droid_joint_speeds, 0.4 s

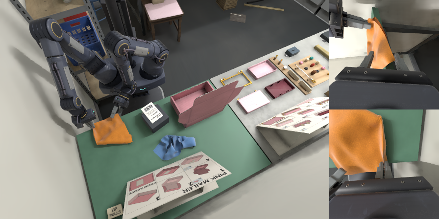R joints -25 21 -36 116 -6 35 -20, 426 -260 851, 16 5 -99, 25 -97 0, 2. L joints -61 64 -11 131 20 -70 -93, 376 -132 821, 76 -55 -34, -27 21 -94, 60. Torso joints 430. Base. Camera 857 116 1754, -45 6 -89, 19 98 -3

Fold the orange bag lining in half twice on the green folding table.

[0.00, 0.00, 0.00, 0.00, 0.00, 0.00, 0.00, 0.96, -0.01, -0.05, 0.00, 0.03, 0.01, 0.02, -0.01, 0.50, 0.000, 0.000, 0.000, 0.000]
